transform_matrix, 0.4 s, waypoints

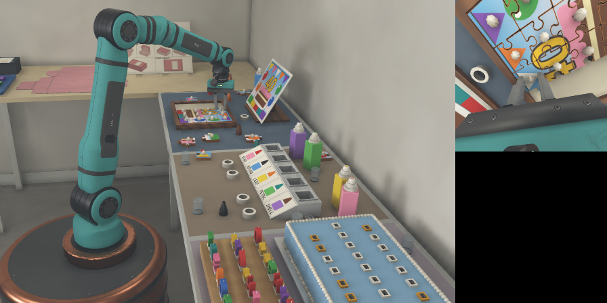R 636 336 39, 0 0 -100, -90 43 0, 27. Base. Camera -8 -1494 710, 32 85 -41, 94 -34 2
matrix: -0.433 -0.902 0.000 0.636 -0.901 0.433 -0.004 0.336 0.004 -0.002 -1.000 0.039; gripper: 0.027
base: 0.000 0.000 0.000

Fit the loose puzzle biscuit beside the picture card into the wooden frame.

matrix: -0.693 -0.720 0.008 0.660 -0.721 0.693 -0.014 0.354 0.005 -0.016 -1.000 0.179
base: 0.000 0.000 -0.001
